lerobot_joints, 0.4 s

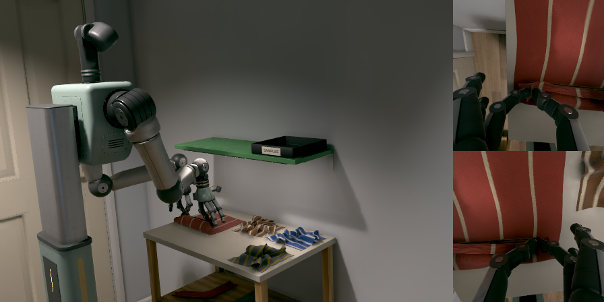R joints 22 -6 -41 74 40 -99 89, 520 -12 45, 2 -8 -100, 3 -100 8, 0, tips 0 4 142, 23 77 145, 0 21 145, -23 77 145. L joints 9 0 -16 94 4 -100 102, 513 141 57, 5 2 -100, 1 -100 -2, 0, tips 0 13 145, 23 -78 145, 0 -4 146, -23 -77 145. Torso joints 846. Base. Camera -725 -1553 701, 66 73 -18, 74 -67 -6
{"right_j1.pos": 21.9, "right_j2.pos": -6.0, "right_j3.pos": -41.0, "right_j4.pos": 74.4, "right_j5.pos": 39.8, "right_j6.pos": -98.7, "right_j7.pos": 88.8, "right_grip.pos": 0, "right_thumb_x.pos": 0.0, "right_thumb_y.pos": 4.2, "right_thumb_z.pos": 142.1, "right_index_x.pos": 23.0, "right_index_y.pos": 76.6, "right_index_z.pos": 145.5, "right_middle_x.pos": 0.0, "right_middle_y.pos": 20.9, "right_middle_z.pos": 144.6, "right_ring_x.pos": -23.0, "right_ring_y.pos": 77.0, "right_ring_z.pos": 145.3, "left_j1.pos": 8.8, "left_j2.pos": 0.3, "left_j3.pos": -15.9, "left_j4.pos": 94.2, "left_j5.pos": 4.0, "left_j6.pos": -99.8, "left_j7.pos": 102.0, "left_grip.pos": 0, "left_thumb_x.pos": 0.0, "left_thumb_y.pos": 13.1, "left_thumb_z.pos": 145.2, "left_index_x.pos": 23.0, "left_index_y.pos": -78.1, "left_index_z.pos": 145.1, "left_middle_x.pos": 0.0, "left_middle_y.pos": -3.6, "left_middle_z.pos": 146.5, "left_ring_x.pos": -23.0, "left_ring_y.pos": -77.4, "left_ring_z.pos": 145.1, "t1.pos": 846.5, "forward.pos": 0.0, "left.pos": 0.0, "turn_left.pos": 0.0}

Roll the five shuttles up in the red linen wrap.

{"right_j1.pos": 21.8, "right_j2.pos": -6.0, "right_j3.pos": -41.1, "right_j4.pos": 74.5, "right_j5.pos": 39.8, "right_j6.pos": -98.7, "right_j7.pos": 88.7, "right_grip.pos": 0, "right_thumb_x.pos": 0.0, "right_thumb_y.pos": 7.6, "right_thumb_z.pos": 140.6, "right_index_x.pos": 23.0, "right_index_y.pos": 76.8, "right_index_z.pos": 145.2, "right_middle_x.pos": 0.0, "right_middle_y.pos": 17.5, "right_middle_z.pos": 143.2, "right_ring_x.pos": -23.0, "right_ring_y.pos": 77.1, "right_ring_z.pos": 145.2, "left_j1.pos": 11.1, "left_j2.pos": -0.4, "left_j3.pos": -15.6, "left_j4.pos": 89.6, "left_j5.pos": 4.0, "left_j6.pos": -100.6, "left_j7.pos": 101.8, "left_grip.pos": 0, "left_thumb_x.pos": 0.0, "left_thumb_y.pos": -9.3, "left_thumb_z.pos": 134.1, "left_index_x.pos": 23.0, "left_index_y.pos": -77.8, "left_index_z.pos": 145.2, "left_middle_x.pos": 0.0, "left_middle_y.pos": 26.3, "left_middle_z.pos": 126.6, "left_ring_x.pos": -23.0, "left_ring_y.pos": -78.0, "left_ring_z.pos": 145.3, "t1.pos": 846.5, "forward.pos": 0.0, "left.pos": 0.0, "turn_left.pos": 0.0}
